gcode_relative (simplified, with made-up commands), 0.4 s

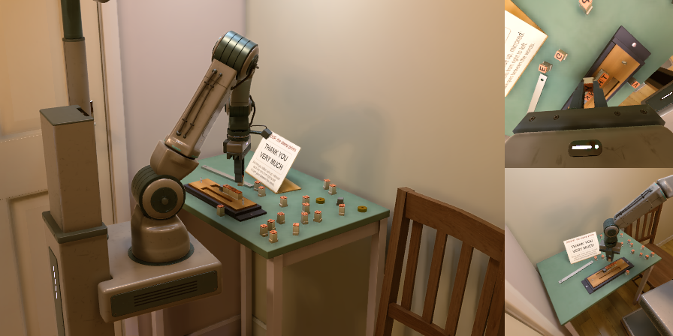R 413 258 79, 0 -1 -100, -66 -75 1, 15. Base. Camera -496 -1549 843, 44 83 -34, 88 -47 0

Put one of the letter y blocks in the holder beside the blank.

G91 G1 X-26.3 Y57.3 Z-0.8 A0.3 B0.0 C-31.4 S12.2
